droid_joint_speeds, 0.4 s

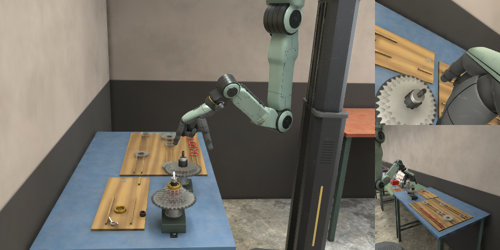R joints -42 -10 137 -29 -100 40, 398 175 201, 0 0 -100, 99 -17 0, 83, tips 20 -13 147, 20 125 148, 8 53 92, -13 49 80. Torso joints 752. Base. Camera 298 1452 678, 9 -95 -30, -99 -10 2

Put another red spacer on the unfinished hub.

[0.16, -0.01, 0.03, 0.09, 0.05, -0.13, 0.35, 0.000, 0.017, 0.002, -0.001, -0.017, 0.002, -0.001, 0.001, -0.003, 0.000, 0.000, 0.000, 0.000, 0.000, 0.000, 0.000]
